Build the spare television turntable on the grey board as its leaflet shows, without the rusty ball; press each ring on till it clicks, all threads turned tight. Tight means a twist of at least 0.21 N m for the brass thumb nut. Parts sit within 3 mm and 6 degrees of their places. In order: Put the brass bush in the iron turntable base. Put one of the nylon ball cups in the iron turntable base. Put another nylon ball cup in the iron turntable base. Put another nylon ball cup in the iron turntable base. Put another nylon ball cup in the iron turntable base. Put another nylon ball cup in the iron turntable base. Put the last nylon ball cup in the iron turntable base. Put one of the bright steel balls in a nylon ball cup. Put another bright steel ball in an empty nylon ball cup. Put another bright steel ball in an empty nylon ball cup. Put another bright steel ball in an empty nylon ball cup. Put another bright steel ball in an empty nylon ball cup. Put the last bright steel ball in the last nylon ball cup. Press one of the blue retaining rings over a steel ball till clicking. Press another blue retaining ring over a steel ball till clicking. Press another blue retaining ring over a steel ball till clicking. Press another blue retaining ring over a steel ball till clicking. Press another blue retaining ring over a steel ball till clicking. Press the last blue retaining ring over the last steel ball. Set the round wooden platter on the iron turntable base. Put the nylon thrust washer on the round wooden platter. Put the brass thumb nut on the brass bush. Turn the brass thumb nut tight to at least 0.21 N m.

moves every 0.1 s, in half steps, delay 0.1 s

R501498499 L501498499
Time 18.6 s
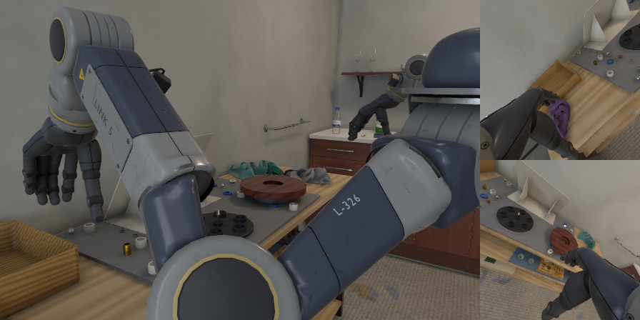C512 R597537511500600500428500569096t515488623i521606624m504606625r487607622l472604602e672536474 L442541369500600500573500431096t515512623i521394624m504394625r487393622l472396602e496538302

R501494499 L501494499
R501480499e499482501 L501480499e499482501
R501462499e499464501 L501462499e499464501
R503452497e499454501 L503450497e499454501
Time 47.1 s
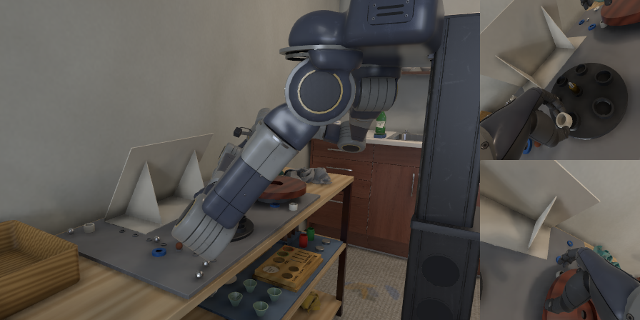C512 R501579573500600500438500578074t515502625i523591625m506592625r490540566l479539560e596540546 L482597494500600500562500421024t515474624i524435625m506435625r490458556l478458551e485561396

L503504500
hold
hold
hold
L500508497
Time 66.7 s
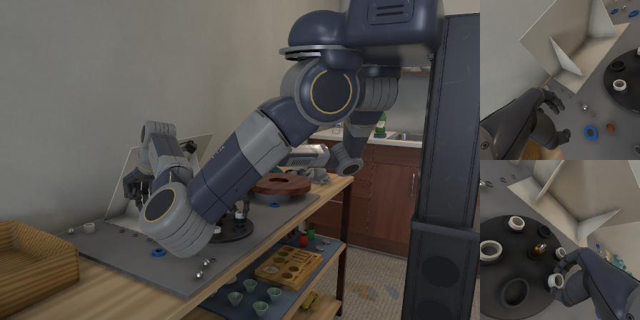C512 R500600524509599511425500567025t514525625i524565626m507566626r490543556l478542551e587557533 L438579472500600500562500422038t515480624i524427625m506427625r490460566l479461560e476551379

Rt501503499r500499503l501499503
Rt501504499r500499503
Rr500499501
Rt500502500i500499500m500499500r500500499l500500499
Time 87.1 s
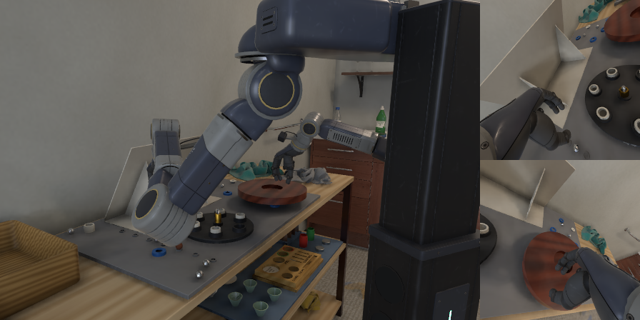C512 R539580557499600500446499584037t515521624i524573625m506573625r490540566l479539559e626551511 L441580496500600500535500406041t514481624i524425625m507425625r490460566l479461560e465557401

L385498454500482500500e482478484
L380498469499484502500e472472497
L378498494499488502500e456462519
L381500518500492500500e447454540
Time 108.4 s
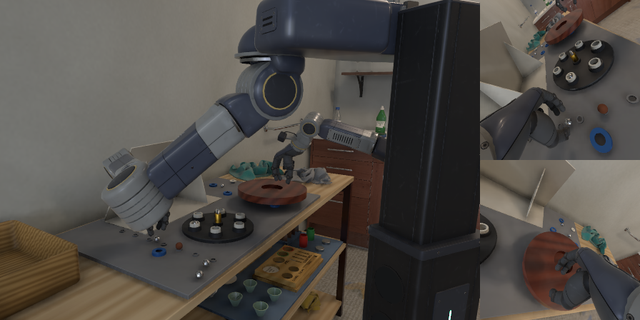C512 R539580557499600500446499584037t515521624i524573625m506573625r490540566l479539559e626551511 L440600487500600500463500407031t515476624i524430626m507430625r490460566l478460559e457546393

L501534503t500496500i500505500m500504500
L504536501t500495500i500506500m500505500
L503526499i500506500m500505500
L503514499t500496500i500506500m500505500
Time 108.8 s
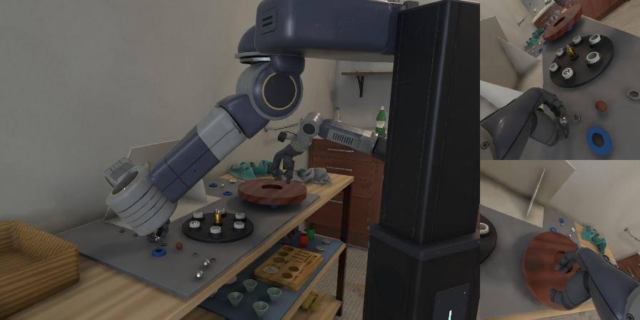C512 R539581557499600500446499584037t515521624i524573625m506573625r490540566l479539559e626551511 L440607487500600500463500407022t515472624i524436626m507435625r490460566l478460559e458549394

Lt500496500m500505500
hold
Lt500499499i499503499m500501499
Lt501495499i499504499m499502499r500500499l501500499
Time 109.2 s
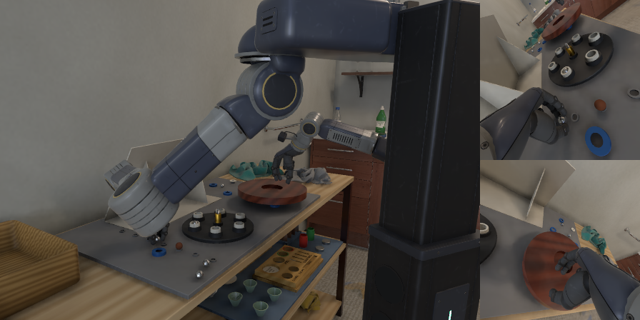C512 R539580557499600500446499584037t515521624i524573625m506573625r490540566l479539559e626551511 L440607488500600500463500407016t515470624i524439626m507439625r490460566l478460559e459549394

Lt501490497i499506498m499504498r500500497l501500497
L501492498t501493498i500504499m500503499
L503468499t500493498i499505499m500503499r500500497l501500498e489484496
L508438502r500500497l500500498e481474494
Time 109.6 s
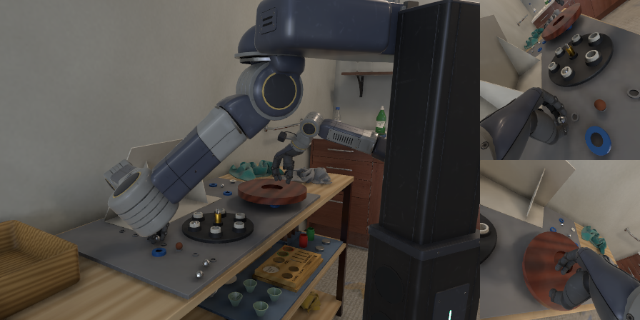C512 R539580557499600500446499584037t515521624i524573625m506573625r490540566l479539559e626551511 L440606487500600500463500407014t515468624i524440626m506439625r490460563l479460556e459549394

L530414516500498500500l500500498e478470497
L557404531500496500500r500500497l500500498e477470507
L583426548500494500500e478480522
L602456561500492500500r500499497l500499498e483494541
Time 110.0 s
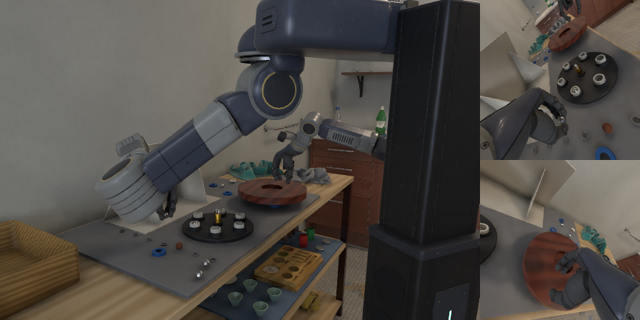C512 R539580557499600500445499584037t515521624i524573625m506573625r490540566l479539559e626551511 L448588492500600500465500406014t514468624i523441626m506439625r490460560l479460554e454543393

L613480566500492500500e486506556
L615492567500490500500e492512569
L613498566501490498500r500499499l500499499e497516579
L611502566503490499500e504518585
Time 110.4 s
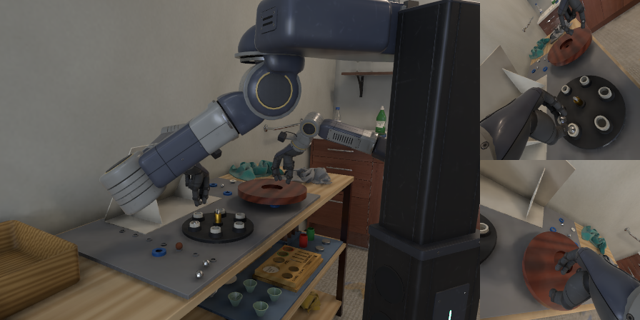C512 R539580557499600500446499584037t515521624i524573625m506573625r490540566l479539559e626551511 L475584509500600500472500404014t514468624i523441626m506439625r490459557l478459552e451544409

L607510560502490501500t501492498i499505498m500504499r499499499l500499499
L596518554500492500500t501493498m500503499r499499499
L575532541500494500500t501492498m500504499r500499499
L553542530502496501500t501491497i499505498m500504498r500499499
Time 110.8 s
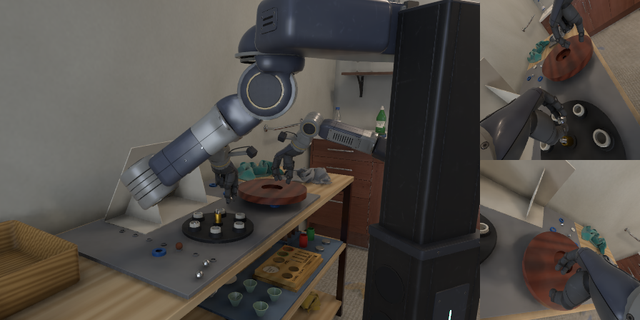C512 R539581557499600500446499584037t515521624i524573625m506573625r490540566l479539559e626551511 L495589521500600499478499402013t514468624i523441625m506440625r490458556l478458551e455549426

L530542516t501490497i499506498
L515536505503498499500
L506520500t501492498i500505499m500503499r500499500
L501506498t501494499i500504499
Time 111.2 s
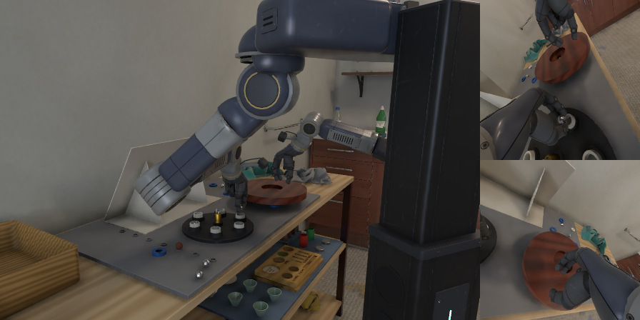C512 R539580557499600500446499584037t515521624i524573625m506573625r490540566l479539559e626551511 L500596524500600500479500402013t515468624i523441625m506440625r490457556l478458551e459552428

hold
Lm500503499
hold
hold
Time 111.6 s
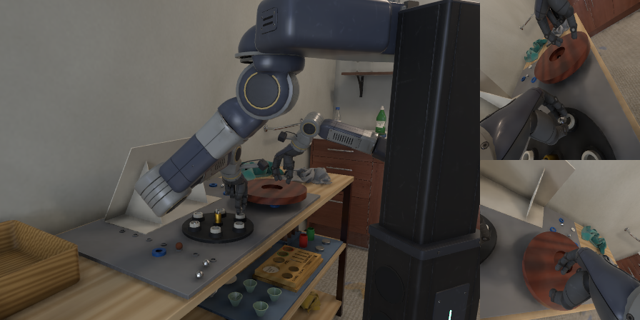C512 R539580557499600500445499584037t515521624i524573625m506573625r490540566l479539559e626551511 L500597524500600500479501402014t515469624i524441625m506440625r490457556l478458551e459553428

hold
Li499503499m500502499r500501501l501501501
hold
Lt501494499
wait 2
L503506499r500500501
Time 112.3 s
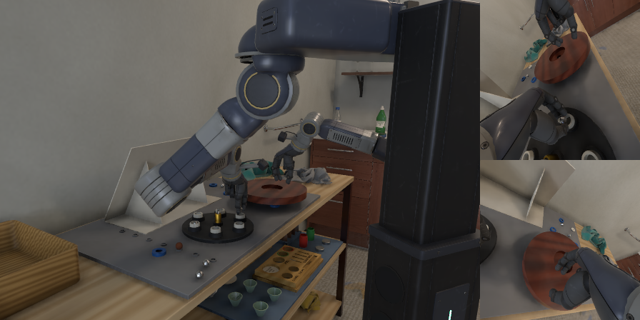C512 R539580557499600500446499584037t515521624i524573625m506573625r490540566l479539559e626551511 L500597524500600501479501402014t515469624i524441626m506439625r490458557l479459552e459553428

L504512499t501495499l500500501e500498506
L504510499t500496499i499503499m500501500
Lr500500501l500500501
hold
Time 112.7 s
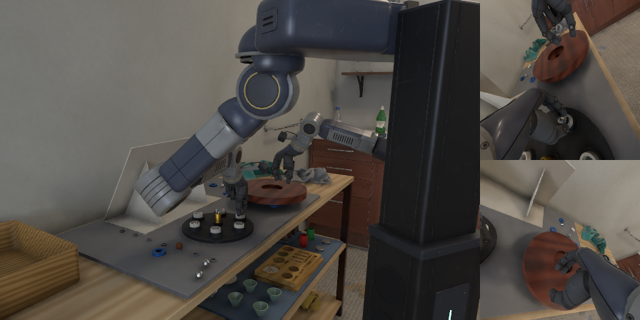C512 R539580557499600500446499584037t515521624i524573625m506573625r490540566l479539559e626551511 L500599524500600500479500402014t515469624i524441626m506439625r490458558l478459553e459553428

Lt501496499i500502499r500501501l501501501
Lr500501501
Ll500500501e522522497
Li499503499m500502499e547544490
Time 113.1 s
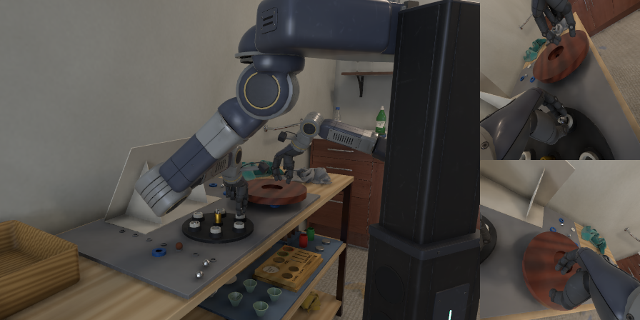C512 R539580557499600500446499584037t515521624i524573625m506573625r490540566l479539559e626551511 L500599524500600501479501402014t515469624i524440625m506439625r490459560l479460554e461555428

Lt501495498e558550489
Lt501494498i499504499m500503499e561546494
Lt501493498i499505499r500499499l500500499e560542496
Lt500492498m500504499r499499498e559536500
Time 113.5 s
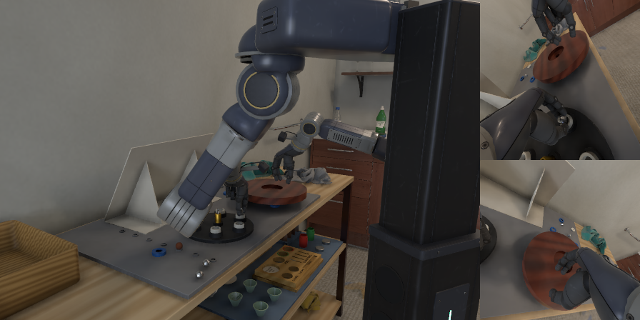C512 R539581557499600500446499584037t515521624i524573625m506573625r490540566l479539559e626551511 L500599524500600500479501402014t515469624i524440625m506439625r490459560l478459554e471563425

Ll500499498e556530501
Lr500499498e553524505
Le547518505
hold
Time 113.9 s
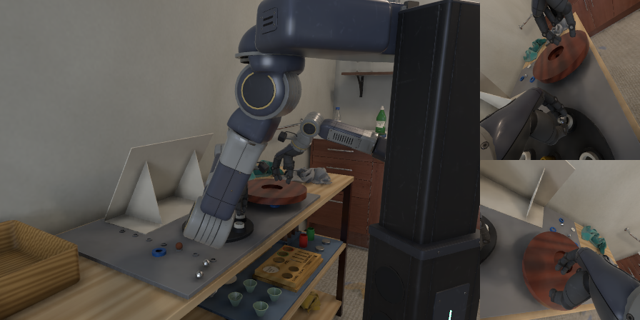C512 R539580557499600500446499584037t515521624i524573625m506573625r490540566l479539559e626551511 L500599524500600500479500402014t514469624i524441626m506440625r490457557l478458552e486571425

Lt501493499m500503499
hold
Lt501494499i500504499
Lt501495499i500503499m500502499r500501501
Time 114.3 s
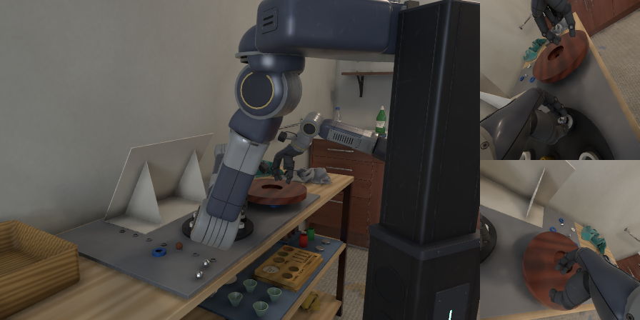C512 R539581557499600500445499584037t515521624i524573625m506573625r490540566l479539559e626551511 L500599524500600500479500402014t514469624i524441626m507440625r490457557l478458552e487571425

Lt501497499i500502499r500500501
Lt500499500i499500500m500501500r500499500
Lt500501500i499499500m500499500r500499499
Lt500502500i499497500m500497500
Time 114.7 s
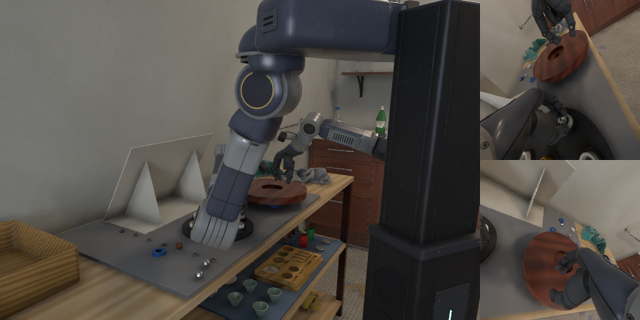C512 R539581557499600500446499584037t515521624i524573625m506573625r490540566l479539559e626551511 L500599524500600500479500402015t515470625i524440626m507439626r490457557l478458552e487571425

Lt500503500i500496500m500496500
Lt500504500i500494500m500495500r500501501l500500501
Lt500502500r500502503
Lr500501503l501503503
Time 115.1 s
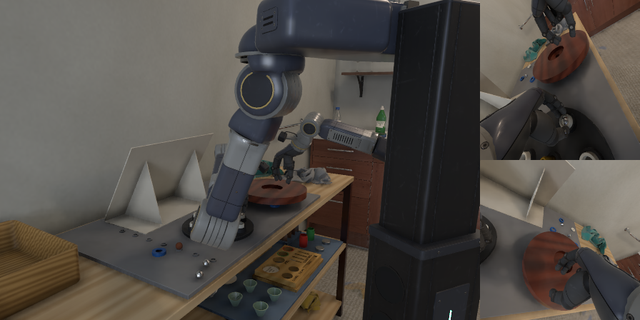C512 R539580557499600500445499584037t515521624i524573625m506573625r490540566l479539559e626551511 L500599524500600500479500402024t514474625i523435626m507434625r490458558l478458553e487571425

Lr500503504l501501503
Lr500502504
L501498498l500500502
Lr500500502
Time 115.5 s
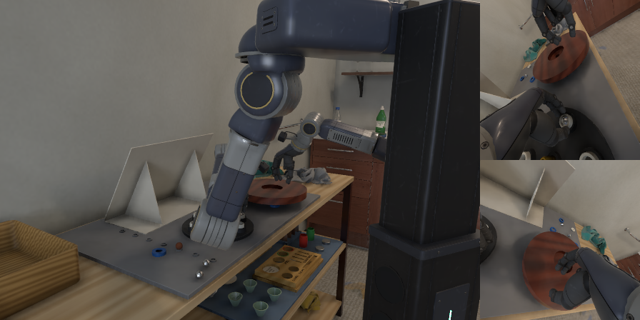C512 R539580557499600500446499584037t515521624i524573625m506573625r490540566l479539559e626551511 L500599524500600500479500402026t514474625i523433626m507433625r490461563l479460556e487571425

L499488497r500500502l500500502
L499462497l500500502
L491438489500498500500
L471418467500490500500r500499501
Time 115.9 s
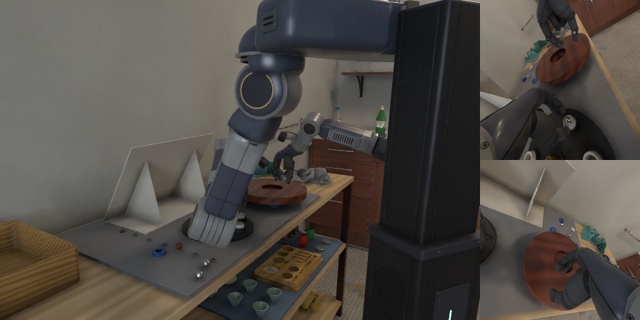C512 R539580557499600500446499584037t515521624i524573625m506573625r490540566l479539559e626551511 L500593524500600501479501402026t514474625i523433626m507433626r490461565l478460558e485571426

L445418442498480499500l501501501
L422442422498474499500
L410470410500470500500
L405490404497468501500
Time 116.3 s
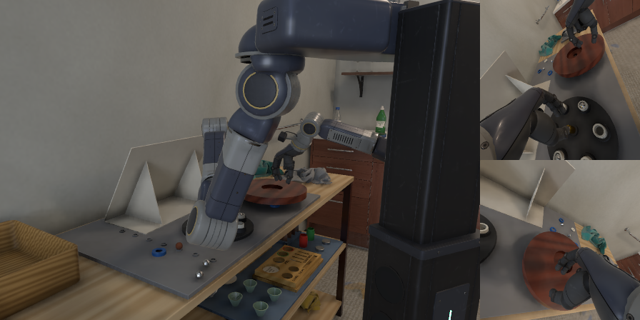C512 R539580557499600500445499584037t515521624i524573625m506573625r490540566l479539559e626551511 L486579511500600501495501400026t514474625i523433626m507433626r491460566l479461559e485571423

L405498404497468501500
L404500406498468499500
L405502404498468499500
L403502403497468501500
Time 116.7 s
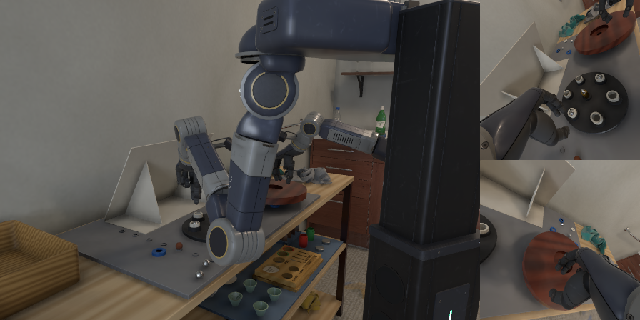C512 R539580557499600500446499584037t515521624i524573625m506573625r490540566l479539559e626551511 L463578488500600501522501402026t514474625i523433626m507433626r491460566l479461559e500575413

L403502403497468501500
L405500404498468499500e494498485
L408500407498470499500
L413500413497472501500
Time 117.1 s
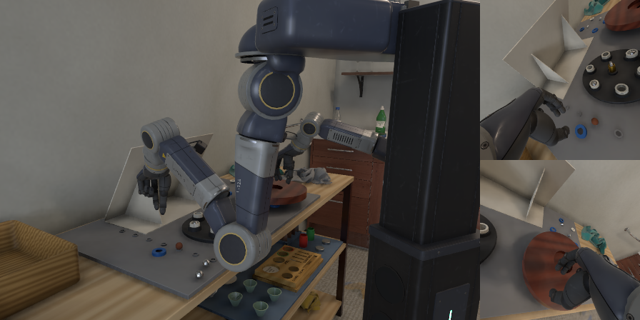C512 R539580557499600500445499584037t515521624i524573625m506573625r490540566l479539559e626551511 L442578467500600500544500410026t514474625i523433626m507433626r491460566l479461559e500575410

L424502423499474502500
L437502435499478502500
L452502449500482500500
L466502464500488500500
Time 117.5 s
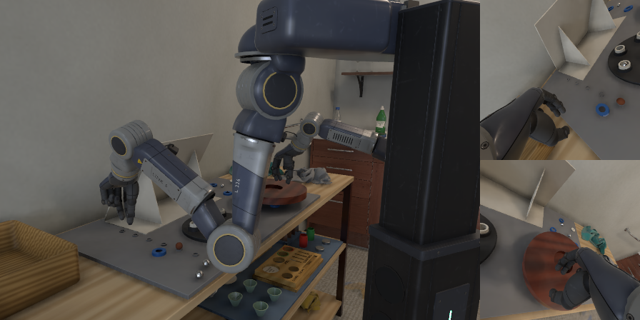C512 R539580557499600500445499584037t515521624i524573625m506573625r490540566l479539559e626551511 L428579453500600500559500419026t514474625i523433626m507433626r491460566l479461559e497574408

L478502476499492502500
L489500488
hold
hold
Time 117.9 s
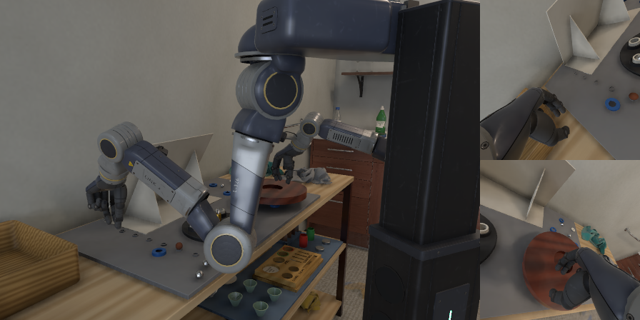C512 R539580557499600500446499584037t515521624i524573625m506573625r490540566l479539559e626551511 L424579450500600500562500421026t514474625i523433626m507433626r491460566l479461559e496574408

hold
hold
L503500499
L504500499
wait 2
R483500463499484502500
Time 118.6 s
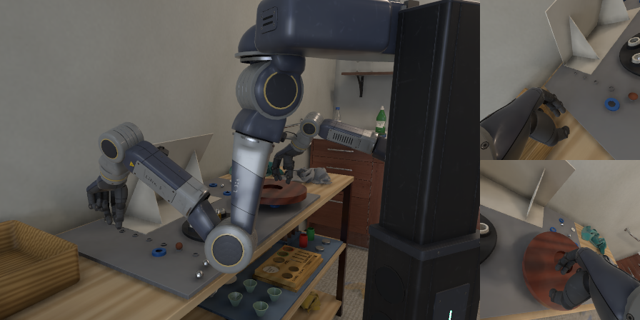C512 R539580557499600500445499584037t515521624i524573625m506573625r490540566l479539559e626551511 L425579450500600500562500421026t514474625i523433626m507433626r491460566l479461559e496574408

R461500426497468503500
R447498405497458503500
R440498394497452503500e484500503
R437498389497450503500t500505500i500498500m500497500r500500499e480496510
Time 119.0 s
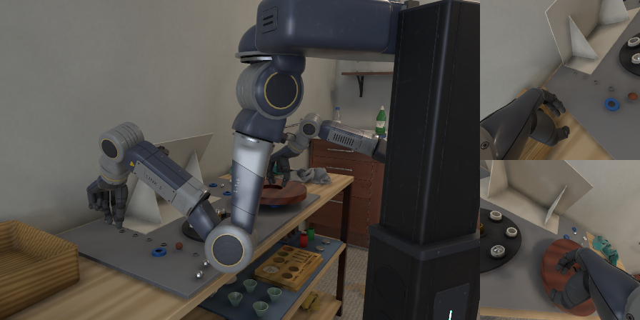C512 R531580544498600498430500571037t515521624i524573625m506573625r490540566l479539559e625553510 L425579450500600500562500421026t514474625i523433626m507433626r491460566l479461559e496574408

R439500390495450503500t500499500i500501500m501500500r500501500e471496512
R439500390495448503500t500504500i500498500m500498500r500500499e462496513
R439498390495448503500t500499500i500499500m501500500r500500501e453492514
R439498390493450502500i500499500e444488516
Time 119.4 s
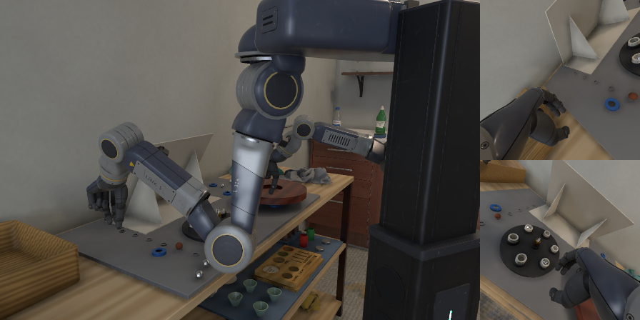C512 R516581517498600494406500535033t515524624i524572625m506571625r490540565l479539559e615551513 L425579450500600500562500421026t514474625i523433626m507433626r491460566l479461559e496574408

R439498390493452502500e434486514
R437498391495450503500e427484512
R437498391495450503500m499499500e418482507
R438498392494450500500m499500500e410478500
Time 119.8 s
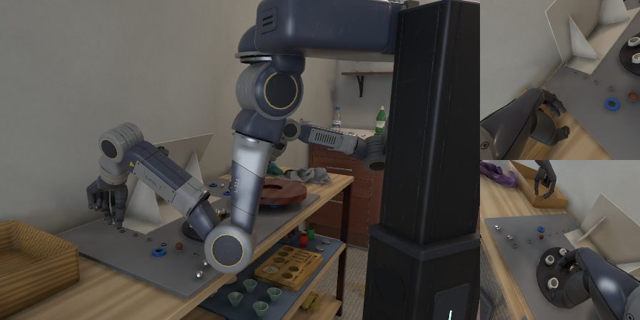C512 R502580493500599490400500497034t515522624i524571625m507571625r490540566l479539559e599547516 L425579450500600500562500421026t514474625i523433626m507433626r491460566l479461559e496574408

R439500390494450500500m500499500e404478490
R438504392494452500500t500504500i500498500m500498500r500500499e402478479
R441512397496454499500t500499500i500501500m500499500
R448528407496458499500t500504500i500498500m500498500
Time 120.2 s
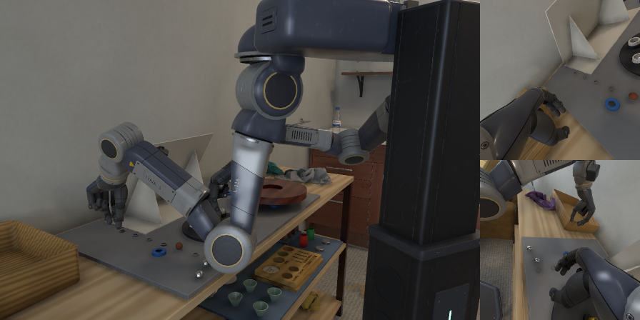C512 R490581471506599486407500464033t515523624i524571625m506570625r490540566l479539559e583543514 L424579450500600500562500421026t514474625i523433626m507433626r491460566l479461559e496574408

R456546421496466501500t500499500i500500501m500501500
R469558446496476501500i500499500
R483562467498486499500r500500501
R494556485499494502500
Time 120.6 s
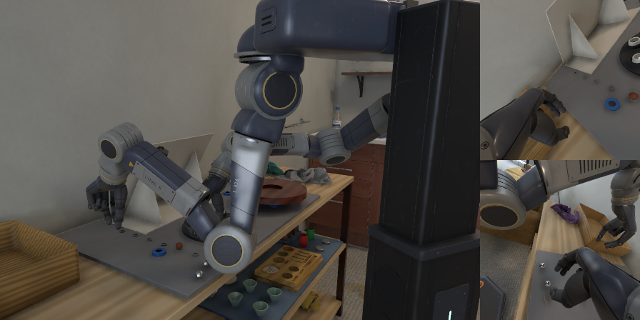C512 R479592453511598486420500440032t515524624i524570625m506570625r490540566l479539559e566543502 L424579450500600500562500421026t514474625i523433626m507433626r491460566l479461559e496574408

R500544494
R501524498
R503508499500500500500
hold
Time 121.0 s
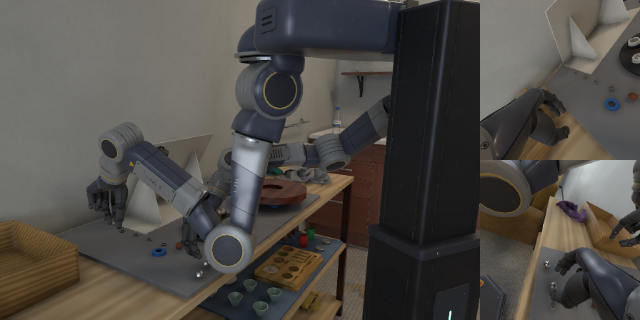C512 R478600452511598486421500438032t515523624i524570625m506571625r490540566l479539559e566546499 L425579450500600500562500421026t514474625i523433626m507433626r491460566l479461559e496574408

hold
R504506506
R508516509502498501500e504500506
R508522507
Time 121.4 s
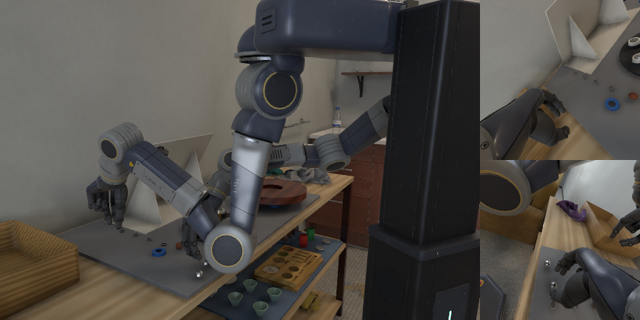C512 R478600453511598486421500438032t515523624i524570625m506571625r490540566l479539559e566546499 L424579450500600500562500421026t514474625i523433626m507433626r491460566l479461559e496574408

R504524501t500504500i500496500m500496500
R503522499t500508500i500493500m500492500
R503518499t500504499i500498499m500498499r500500499
R503510499t500501500i500498500m500497500
